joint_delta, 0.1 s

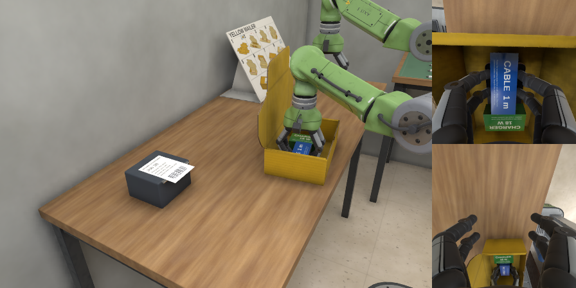R joints 21 -15 81 47 119 149 -85, 473 -352 150, 0 0 -100, -100 -5 0, 93, tips 18 -55 147, 18 55 147, -18 54 147, -18 -55 146. L joints -33 -1 46 57 134 128 -10, 460 -45 30, 0 0 -100, 100 5 0, 40, tips 18 28 146, 18 -29 146, -18 -29 146, -18 28 146. Torso joints 687. Base. Camera 275 740 512, 43 -76 -48, -88 -47 -5

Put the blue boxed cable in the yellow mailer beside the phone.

R500501500499500500500501i500500500m500500500r500500500 L502502492500507490505485t500495499i500507499m500507498r500493498 B500500500
